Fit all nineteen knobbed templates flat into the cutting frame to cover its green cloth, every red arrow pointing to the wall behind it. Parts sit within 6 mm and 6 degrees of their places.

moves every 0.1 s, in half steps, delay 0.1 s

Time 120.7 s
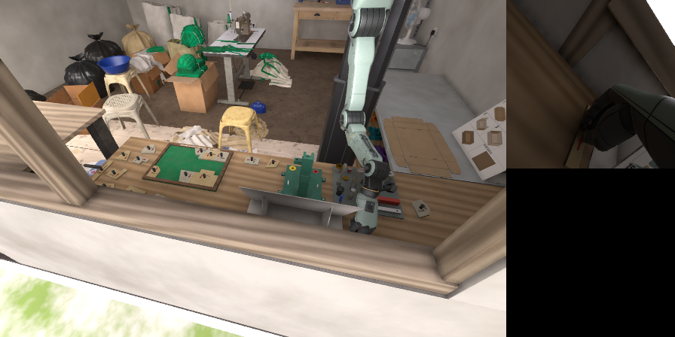C544 R602712376481598504483501402007t520542649i531569650m508569650r487548579e616655490

Rr500500496
Ri500496499r500500497
Rt500506498r500500497
Rr500501497
hold
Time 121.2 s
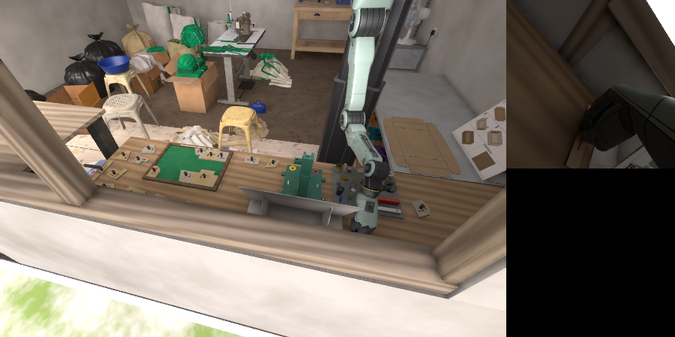C544 R602712376481598504483501402006t520543649i531568650m508568650r487548573e616655490

R500494500
R506480499r500501498
R513462498
R519438497500498500500
R525420497
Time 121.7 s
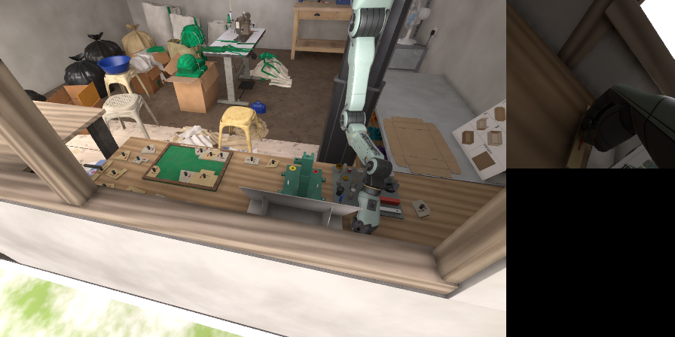C544 R603707376481598504483501401006t520543648i531568650m508568650r486550570e616654490

R533406498501494496500
R538398501501490492500
R540394503500488488500
R538392505499488484500
R531390506499488482500
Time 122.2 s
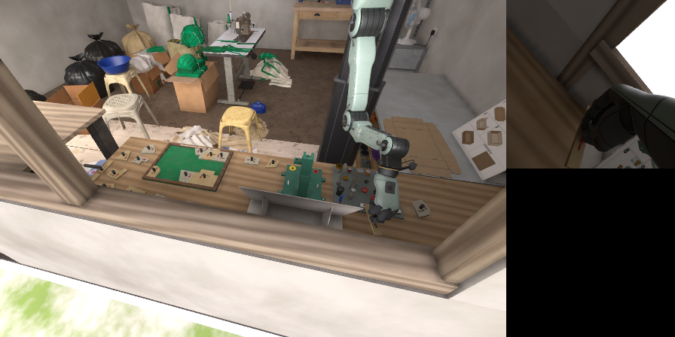C544 R612682376486599502490501401006t520543648i531568650m509568650r486550569e618653486

R525390507499486484500
R521390508498486487500
R521392510500486490500
R521400510501488494500
R517412507502490498500
